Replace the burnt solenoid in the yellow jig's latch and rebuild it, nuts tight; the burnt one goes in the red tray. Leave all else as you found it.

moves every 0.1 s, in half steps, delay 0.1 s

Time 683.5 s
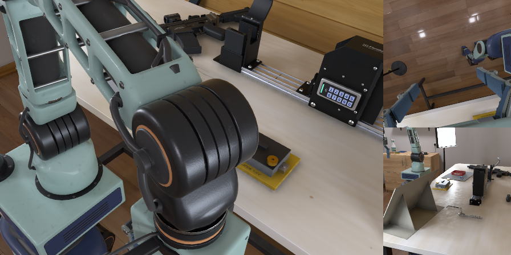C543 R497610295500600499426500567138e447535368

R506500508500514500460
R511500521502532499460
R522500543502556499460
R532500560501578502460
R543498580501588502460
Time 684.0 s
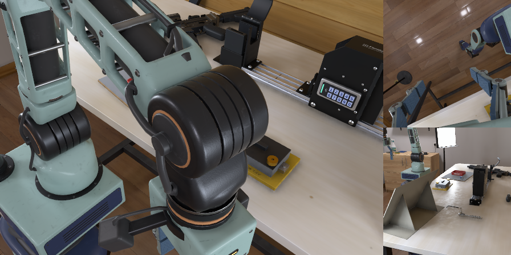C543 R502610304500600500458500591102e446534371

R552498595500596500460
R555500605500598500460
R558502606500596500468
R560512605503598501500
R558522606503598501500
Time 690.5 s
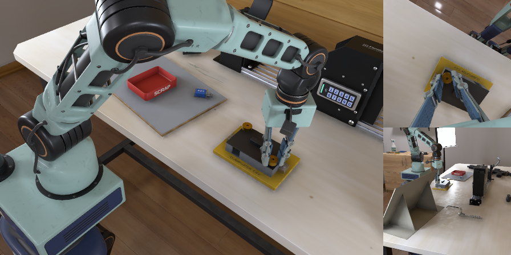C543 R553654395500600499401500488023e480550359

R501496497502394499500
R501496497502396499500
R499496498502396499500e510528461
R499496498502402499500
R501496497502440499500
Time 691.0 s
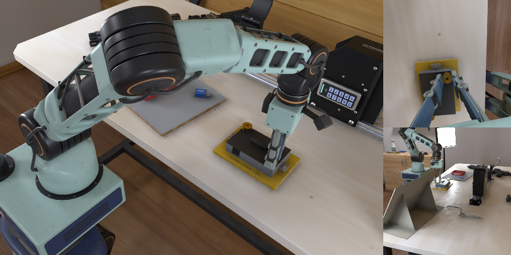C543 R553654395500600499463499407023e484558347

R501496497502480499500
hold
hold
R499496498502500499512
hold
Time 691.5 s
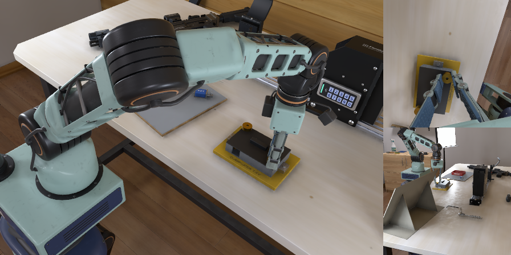C543 R553654395500600500472500404023e484559346

hold
R500500500500502500500
R501502502500526500500
R500500500500570500500
R498500501498602501500e490474533
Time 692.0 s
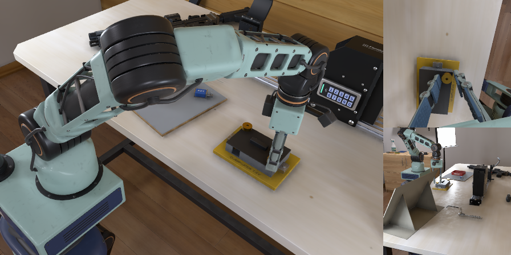C543 R553654395500600500449500414035e483557349

R499500503499610503500
R501500502501610502500
R500500500500612500500
R498500501498610501500e490478537
R500500500498612501500
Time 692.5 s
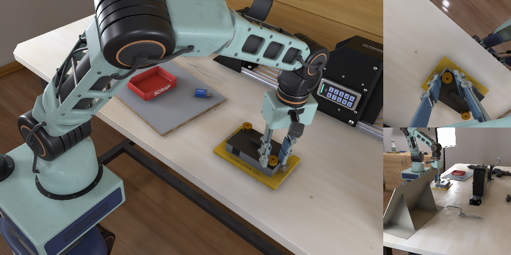C543 R553654395500600500400500502035e480550359

R502500499500612500500
R500500500500610500500e492486532
R498500501499610503500
R500500500499610503500
R500500500500612500500e494490527
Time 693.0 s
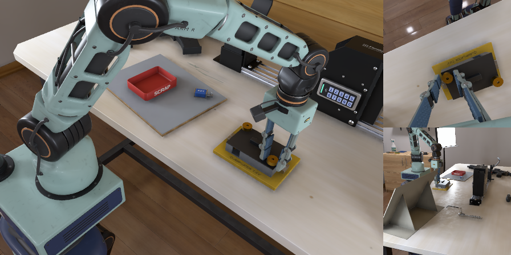C543 R553654395499600500453500588036e478546369

R500500500500610500500
R500500500498610501500
R501498502498612501500
R500500500500612500500e496494521
R499500498500610500500
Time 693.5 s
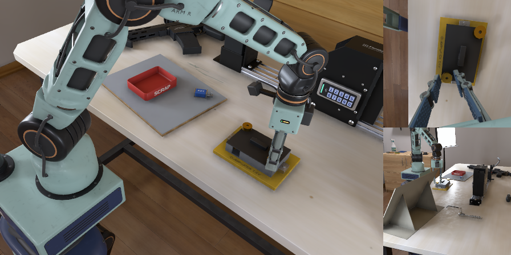C543 R553654395500600500554500584036e477544376

R500500500498610501500
R501500502498610501500
R500500500500610500500e498498516
R499500498500612500500
R499500498500612500500
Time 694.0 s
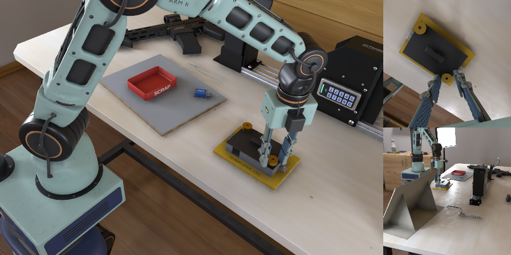C543 R553654395500600500600500505036e476543380

R501500502498610501500
R500500500498610501500
R500500500500610500500e499500513
R500500500500586500500
R500500500500540500500
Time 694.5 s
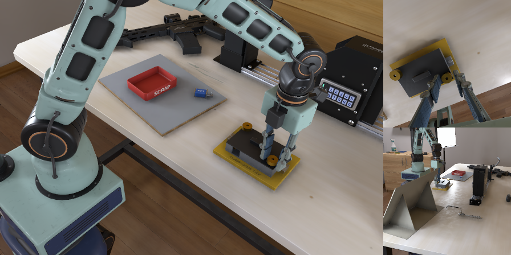C543 R553654395500600500551500414036e476543386

R500500500500510500464
hold
hold
hold
hold
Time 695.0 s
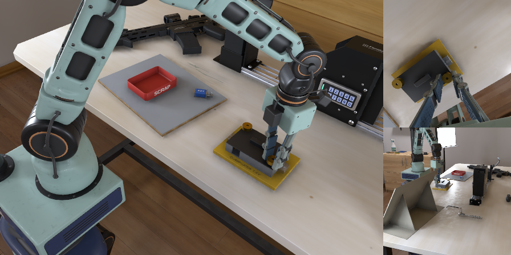C543 R553654395500600500547500412024e476543386

hold
R502500499500474500500
R502500499500428500500
R502500499500398500500
R501500497499390498500
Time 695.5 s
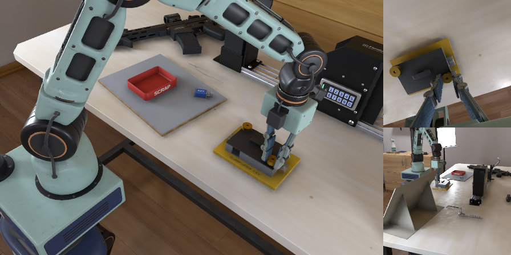C543 R553654395500600500575500434023e476543385

R501500497501388497500e501502476
R501500497502390499500
R501500497502388499500
R502500499500390500500
R502500499500388500500e504504474
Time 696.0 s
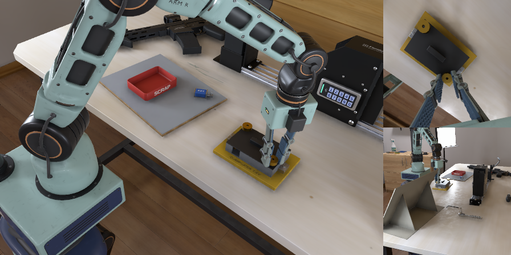C543 R553654395500600500595500532023e476543380

R501500497502388499500
R501500497502390499500
R501500497501390497500
R501500497501388497500e501506471
R501498497502388499500
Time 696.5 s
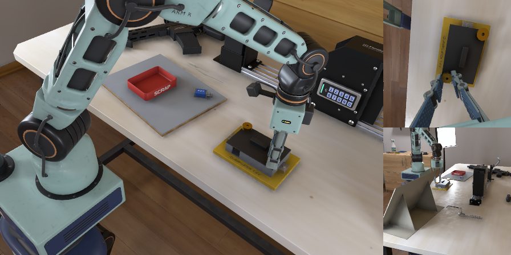C543 R553654395500600499519501598023e477544374

R501498497502390499500
R501498497502388499500
R501498497502388499500e507510465
R501498497502390499500
R501498497502390499500
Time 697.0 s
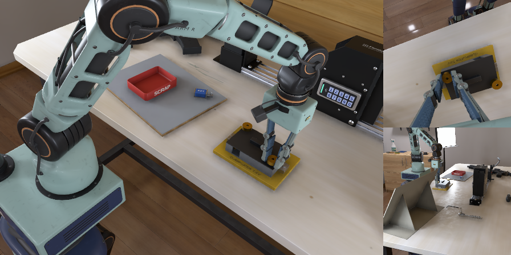C543 R553654395500600499417500556023e479547365

R501498497502390499500e508518462
R501498497502388499500
R501498497502388499500
R501498497502390499500e511524459
R501498497502390499500
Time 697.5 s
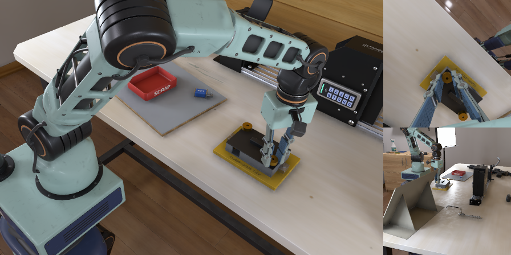C543 R553654395500600500410500455023e481553355

R501498497502388499500
R501498497501388497500
R501498497501414497500e507526466
R501498497502460499500
hold
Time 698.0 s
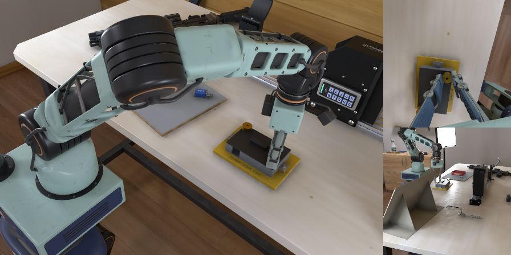C543 R553654395500600500471500404023e484559346

hold
R501498497500500500512
hold
R499498498
hold
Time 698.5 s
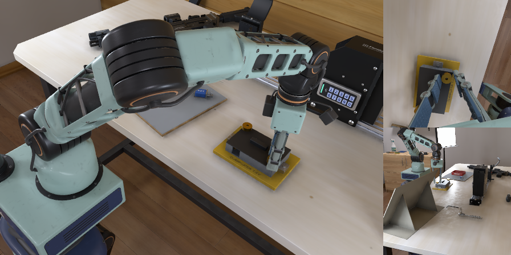C543 R553653395500600500472500404036e484559346

R499500503500508500500
R498500501500548500500
R500500500500590500500
R501500502500608500500
R501500502500610500500e489474535
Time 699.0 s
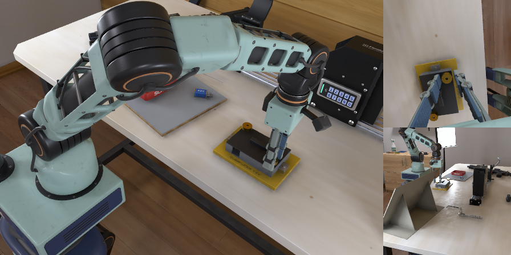C543 R553653395500600500432500427036e482556350

R500500500498610501500
R500500500498612501500
R501500502500610500500
R500500500500610500500e491484530
R499500498501610502500
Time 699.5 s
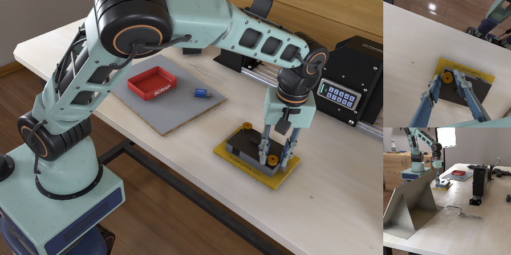C543 R553653395500600500403500523036e480549361

R500500500501610502500
R500500500498612501500
R498500501498612501500e495490528
R500500500500612500500
R500500500500610500500
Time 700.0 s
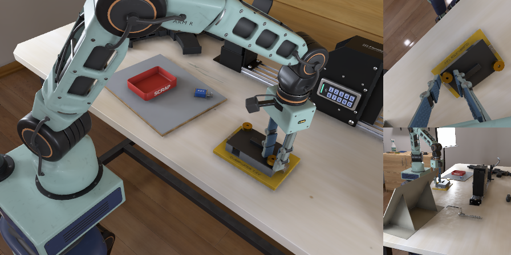C543 R553653395500600500483500599036e478545371

R501500502498610501500
R500500500498612501500e499496522
R500500500500612500500
R499500498500610500500
R500500500500610500500
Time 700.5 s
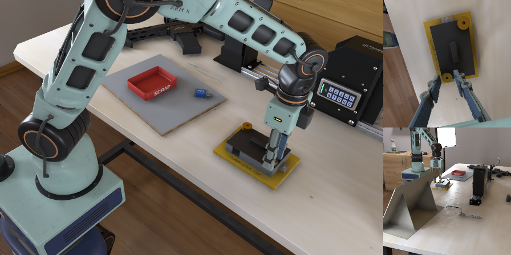C543 R553653395500600500570500572036e477544376

R500500500500612500500
R500500500501610502500e500498515
R500500500499610503500
R500500500498610501500
R501500502498612501500
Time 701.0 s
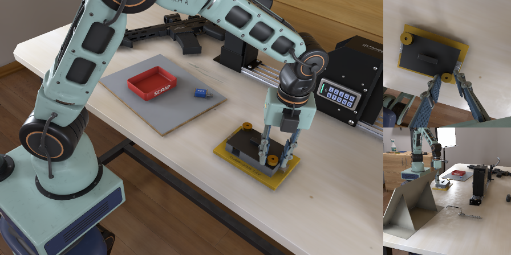C543 R553653395500600500593500464036e476543383

R500500500500610500500e497498514
R499500498500604500500
R499500498500564500500
R501500502498522501464
hold
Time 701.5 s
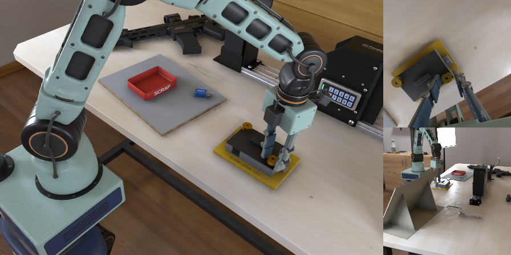C543 R553653395500600500548500412036e476542386

R500500500500500500500
hold
hold
hold
R499500498500492500500
